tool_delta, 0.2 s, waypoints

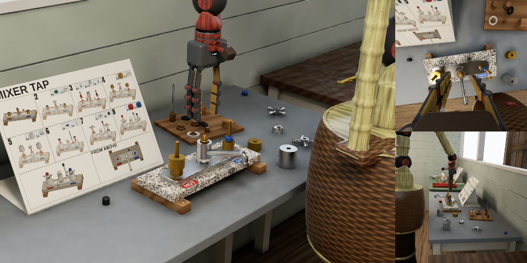R 43 610 1539, 0 100 -1, 75 0 66, 54. Base. Camera 810, 2 40 92, 100 -4 0

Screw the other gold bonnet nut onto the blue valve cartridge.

R504521500499500481500 B500500500
